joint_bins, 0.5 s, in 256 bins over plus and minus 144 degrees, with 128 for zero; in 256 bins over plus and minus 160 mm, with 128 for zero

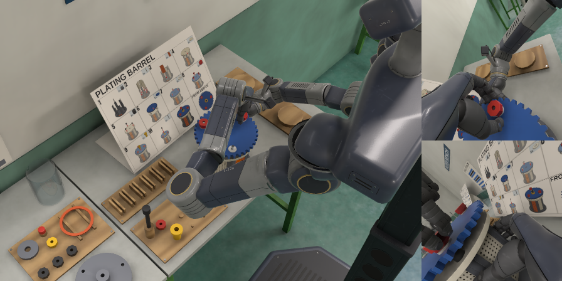R joints 33 23 -45 44 110 -74 -33, 456 -34 85, -39 91 -14, 92 39 0, 87, tips 15 -8 124, 21 94 126, 4 94 126, -13 94 122, -28 91 108. L joints 26 57 -87 97 59 -59 -3, 422 -53 181, 0 0 -100, -34 94 0, 35, tips 15 -21 124, 23 -72 125, 6 -72 125, -10 -41 66, -21 -39 59. Torso joints 718. Base. Camera -102 819 1331, 37 -50 -78, -79 -61 2

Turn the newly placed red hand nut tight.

128 128 128 128 128 128 128 191 128 128 128 128 128 128 128 128 128 128 128 128 128 128 128 115 118 133 132 90 102 182 93 128 128 128 128 128 128 128 128 128 128 128 128 128 128 128 129 128 128 128
